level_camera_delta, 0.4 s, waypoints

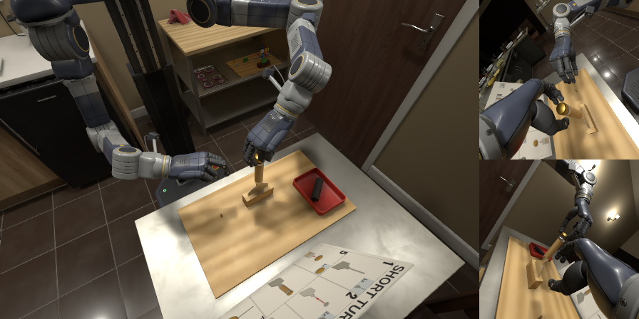R -85 545 381, 57 82 5, 82 -57 7, 44, tips 15 17 125, 24 76 126, 6 76 126, -10 40 66, -21 39 60. L 39 482 397, 1 100 1, 81 -1 58, 37, tips 15 -21 124, 24 -72 125, 7 -73 125, -10 -40 62, -21 -39 57. Base. Camera 1521, -3 78 62, 100 4 0

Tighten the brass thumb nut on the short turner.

R500500500500500500501t500500500i500500500r500500500l501500499 L499499499499425500501t500500500i500500500m500499500r500499503l500500502 B500500500
